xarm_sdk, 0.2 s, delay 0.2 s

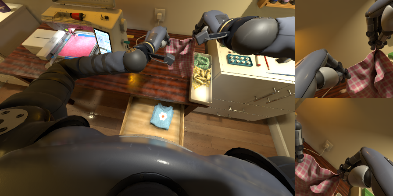R 542 -110 534, 46 15 -87, 84 25 49, 0, tips 14 49 123, 23 54 127, 4 45 124, -12 47 121, -27 49 109. L 526 1 496, 58 -40 -71, -77 1 -64, 0, tips 12 -56 121, 22 -48 125, 2 -48 126, -12 -47 122, -28 -49 110. Base. Camera 110 11 802, 41 8 -91, 19 -98 0
right.set_servo_cartesian([541.6, -110.3, 534.3, 151.0, -0.4, 106.9])
right.set_gripper_position(0)
right.move_thumb(14.0, 49.0, 123.3)
right.move_index(22.9, 54.5, 126.6)
right.move_middle(3.9, 45.2, 123.8)
right.move_ring(-12.3, 47.0, 121.4)
right.move_little(-27.5, 49.2, 108.9)
left.set_servo_cartesian([525.7, 0.6, 495.9, -138.1, -17.4, -106.1])
left.set_gripper_position(0)
left.move_thumb(12.4, -56.0, 120.9)
left.move_index(21.6, -47.8, 124.8)
left.move_middle(1.9, -47.8, 126.1)
left.move_ring(-12.1, -47.0, 121.7)
left.move_little(-28.0, -48.6, 109.5)
base.move(0.0, 0.0, 0.0)

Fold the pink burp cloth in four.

right.set_servo_cartesian([541.0, -110.3, 531.5, 149.6, -0.1, 114.9])
right.move_thumb(20.2, 82.4, 103.1)
right.move_index(18.7, 31.1, 115.2)
right.move_middle(4.8, 37.3, 119.8)
right.move_ring(-12.0, 46.8, 121.2)
left.set_servo_cartesian([528.6, 9.3, 509.8, -142.1, -9.1, -114.2])
left.move_thumb(19.5, -82.1, 105.1)
left.move_index(18.6, -27.3, 113.4)
left.move_middle(4.9, -36.0, 118.5)
left.move_ring(-12.2, -47.2, 121.8)
left.move_little(-27.9, -48.6, 109.5)
base.move(0.2, 0.0, 0.0)
